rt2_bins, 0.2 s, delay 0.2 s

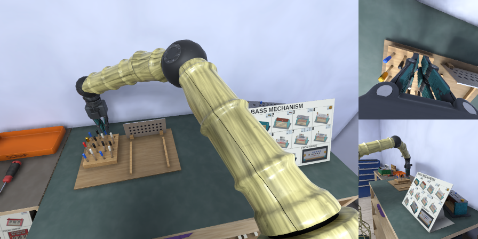R 792 311 102, 1 -1 -100, 11 -99 1, 9. Base. Head -5 41. Camera 134 -8 692, 75 -7 -65, -9 -100 0

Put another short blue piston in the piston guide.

0 128 128 146 128 128 128 237 128 128 128 128 128
